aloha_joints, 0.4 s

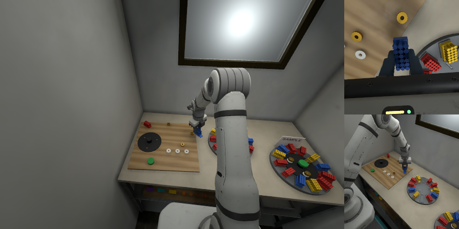R joints -7 42 100 -9 37 -28, 617 50 119, 3 -9 -100, 67 -73 9, 25. Torso joints 589. Base. Camera 7 159 807, 73 7 -67, 10 -99 0
[-0.126, 0.740, 1.739, -0.156, 0.651, -0.492, 0.22, 0.589, 0.000, 0.000, 0.000]

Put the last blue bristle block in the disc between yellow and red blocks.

[0.054, 0.843, 1.521, -0.174, 0.753, -0.524, 0.15, 0.589, 0.000, 0.000, 0.000]
